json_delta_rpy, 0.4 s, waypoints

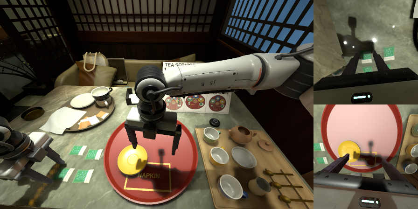R 359 5 135, 0 -1 -100, -19 -98 1, 128. L 324 392 34, 0 0 -100, 100 -7 0, 55. Base. Camera 154 -2 516, 75 -1 -66, -2 -100 0

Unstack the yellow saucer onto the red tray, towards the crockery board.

{"right": {"position": {"x": 8.6, "y": 87.8, "z": -24.8}, "rotation": {"roll": 0.4, "pitch": -0.1, "yaw": -3.2}}, "left": {"position": {"x": -0.3, "y": 0.0, "z": 0.3}, "rotation": {"roll": -0.1, "pitch": 0.0, "yaw": 0.0}}, "base": {"forward": 0.0, "left": -0.1, "turn_left": 0.0}}
